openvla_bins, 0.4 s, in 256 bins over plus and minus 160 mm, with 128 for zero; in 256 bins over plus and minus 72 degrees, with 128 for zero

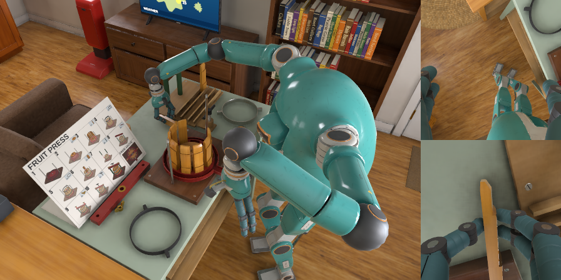R -205 -99 1637, 17 74 65, 70 -55 45, 9, tips 0 -14 145, 12 13 146, -12 13 146. L 58 173 898, -1 70 72, -47 -64 61, 126, tips 0 75 145, 12 -74 147, -12 -74 147. Base. Camera 1129, 0 -70 -71

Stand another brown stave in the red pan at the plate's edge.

138 110 84 127 134 134 0 128 128 128 128 128 128 128 128 128 128 128 128 128 128 128 255 128 128 128 128 128 128 128 128 128 128 128 128
